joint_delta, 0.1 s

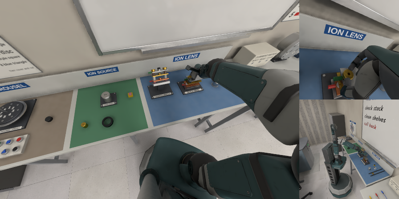R joints -15 -5 126 18 23, 503 142 93, 5 25 -97, 100 -6 4, 10, tips 14 29 107, 18 64 109, 6 45 63. Torso joints 460. Base. Head 23 58. Camera 3 199 547, 49 20 -85, 38 -92 0

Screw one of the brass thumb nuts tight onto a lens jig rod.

R501501500500500506t498496500i499504500m500500500 B500500500
